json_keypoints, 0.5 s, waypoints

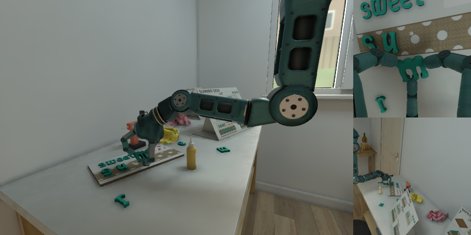R 450 192 51, 38 13 -91, -62 -70 -36, 43, tips 0 -33 137, 24 14 136, -25 14 137. Base. Camera -29 463 287, 72 -67 -19, -68 -73 -3
{"arm": {"points": [404.2, 176.8, 161.2, 470.0, 214.4, 62.9, 430.4, 170.3, 40.1], "thumb": [0.0, -33.0, 136.7], "index": [24.4, 14.1, 136.2], "middle": [-25.0, 14.5, 136.5]}, "base": [0.0, 0.0, 0.000]}

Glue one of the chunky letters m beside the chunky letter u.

{"arm": {"points": [496.0, 186.4, 152.9, 514.8, 203.4, 33.1, 479.1, 170.2, 32.7], "thumb": [0.0, -26.9, 134.0], "index": [20.0, 10.6, 134.1], "middle": [-20.0, 9.5, 133.5]}}
